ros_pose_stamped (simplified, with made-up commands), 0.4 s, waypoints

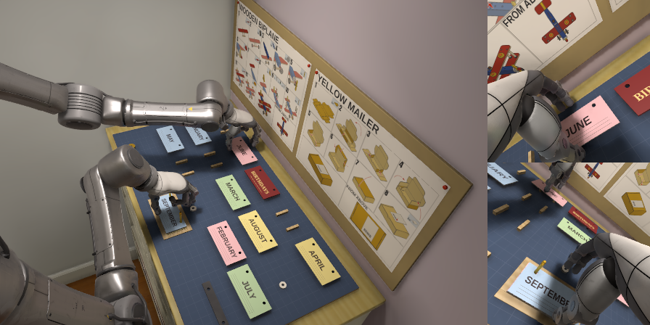R 483 28 58, -2 0 -100, 99 -15 -2, 66, tips 12 10 134, 26 92 136, 7 92 135, -11 44 71. L 795 141 46, 0 0 -100, -99 16 0, 66, tips 12 -9 134, 26 -92 135, 7 -92 135, -11 -43 72. Base. Camera 223 -576 868, 45 55 -70, 81 -58 7
right_pose: {position: {x: 0.4825, y: 0.0283, z: 0.0582}, orientation: {x: -0.759, y: -0.651, z: 0.007, w: 0.006}}
right_gripper: {position: 0.0658}
right_thumb: {thumb_x: 0.0119, thumb_y: 0.0099, thumb_z: 0.1343}
right_index: {index_x: 0.0255, index_y: 0.0919, index_z: 0.1356}
right_middle: {middle_x: 0.0069, middle_y: 0.0920, middle_z: 0.1354}
right_ring: {ring_x: -0.0107, ring_y: 0.0439, ring_z: 0.0706}
left_pose: {position: {x: 0.7951, y: 0.1412, z: 0.0460}, orientation: {x: -0.649, y: 0.761, z: 0.001, w: 0.000}}
left_gripper: {position: 0.0664}
left_thumb: {thumb_x: 0.0118, thumb_y: -0.0094, thumb_z: 0.1343}
left_index: {index_x: 0.0258, index_y: -0.0917, index_z: 0.1354}
left_middle: {middle_x: 0.0068, middle_y: -0.0923, middle_z: 0.1354}
left_ring: {ring_x: -0.0109, ring_y: -0.0434, ring_z: 0.0716}
base: {forward: 0.0000, left: 0.0000, turn_left: 0.000}

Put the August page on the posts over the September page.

right_pose: {position: {x: 0.5425, y: -0.0353, z: 0.0895}, orientation: {x: -0.759, y: -0.651, z: 0.006, w: 0.003}}
right_gripper: {position: 0.0668}
right_thumb: {thumb_x: 0.0115, thumb_y: 0.0101, thumb_z: 0.1343}
right_index: {index_x: 0.0255, index_y: 0.0925, index_z: 0.1356}
right_middle: {middle_x: 0.0068, middle_y: 0.0926, middle_z: 0.1354}
right_ring: {ring_x: -0.0107, ring_y: 0.0440, ring_z: 0.0711}
left_pose: {position: {x: 0.7953, y: 0.1412, z: 0.0457}, orientation: {x: -0.649, y: 0.761, z: 0.002, w: 0.000}}
left_gripper: {position: 0.0665}
left_thumb: {thumb_x: 0.0116, thumb_y: -0.0092, thumb_z: 0.1343}
left_index: {index_x: 0.0257, index_y: -0.0914, index_z: 0.1354}
left_middle: {middle_x: 0.0067, middle_y: -0.0925, middle_z: 0.1354}
left_ring: {ring_x: -0.0109, ring_y: -0.0433, ring_z: 0.0709}
base: {forward: 0.0001, left: 0.0001, turn_left: 0.000}
